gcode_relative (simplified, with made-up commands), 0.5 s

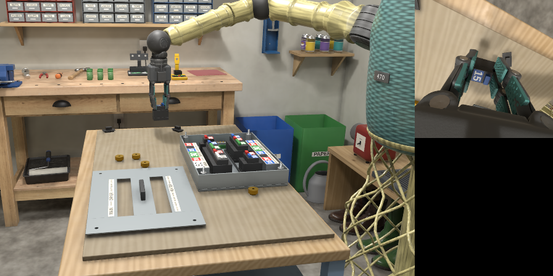R 702 -614 128, 0 0 -100, -100 -1 0, 33. Base. Camera 1054 1020 528, -30 -90 -31, -95 31 2

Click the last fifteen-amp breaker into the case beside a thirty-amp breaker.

G91 G1 X-7.0 Y18.2 Z34.1 A0.1 B0.0 C7.5 S23.3
